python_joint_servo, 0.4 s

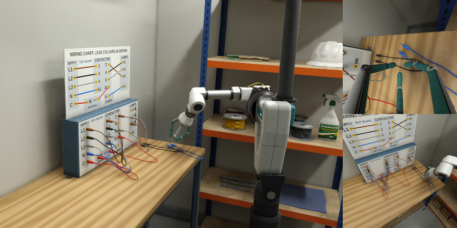R joints 107 104 -110 116 -125 67 58, 437 -593 928, 44 -36 -82, -64 52 -57, 27, tips 0 -20 199, 17 10 199, -18 10 199. Torso joints 362. Base. Camera 269 1229 1525, 10 -97 -24, -99 -11 5
arm.servo_j([1.872, 1.821, -1.914, 2.019, -2.174, 1.170, 1.013])
arm.gripper.move(0.027)
arm.move_thumb(0.000, -0.020, 0.199)
arm.move_index(0.017, 0.010, 0.199)
arm.move_middle(-0.018, 0.010, 0.199)
torso.move(0.362)
base.move(0.000, 0.000, 0.000)

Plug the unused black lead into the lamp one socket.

arm.servo_j([1.845, 1.800, -1.944, 1.932, -2.192, 1.103, 1.031])
arm.move_index(0.018, 0.011, 0.199)
